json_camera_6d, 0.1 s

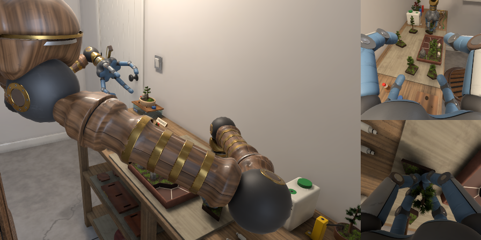R 119 291 990, -6 92 38, -28 -38 88, 5, tips 0 -13 179, 14 0 179, 0 12 179, -11 0 179. L -268 -176 1321, 69 58 -42, -24 -37 -90, 131, tips 0 76 179, 76 0 179, 0 -75 179, -76 0 179. Base. Camera 690, 6 -92 -38
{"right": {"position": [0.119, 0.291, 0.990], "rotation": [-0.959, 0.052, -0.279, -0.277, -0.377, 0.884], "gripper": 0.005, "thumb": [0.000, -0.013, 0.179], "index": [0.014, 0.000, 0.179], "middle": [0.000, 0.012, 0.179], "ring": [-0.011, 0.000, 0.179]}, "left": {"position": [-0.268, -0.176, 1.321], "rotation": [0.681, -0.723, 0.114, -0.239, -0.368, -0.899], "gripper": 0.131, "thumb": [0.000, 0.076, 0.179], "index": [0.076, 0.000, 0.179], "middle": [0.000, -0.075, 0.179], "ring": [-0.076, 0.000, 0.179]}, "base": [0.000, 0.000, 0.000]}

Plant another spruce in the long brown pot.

{"right": {"position": [0.119, 0.288, 0.989], "rotation": [-0.959, 0.052, -0.279, -0.277, -0.377, 0.884], "gripper": 0.000, "thumb": [0.000, -0.007, 0.176], "index": [0.005, 0.000, 0.174], "middle": [0.000, 0.001, 0.174], "ring": [-0.002, 0.000, 0.174]}, "left": {"position": [-0.268, -0.176, 1.321], "rotation": [0.681, -0.723, 0.114, -0.239, -0.368, -0.899], "gripper": 0.132, "thumb": [0.000, 0.076, 0.179], "index": [0.075, 0.000, 0.180], "middle": [0.000, -0.076, 0.179], "ring": [-0.076, 0.000, 0.179]}, "base": [0.000, 0.000, 0.000]}
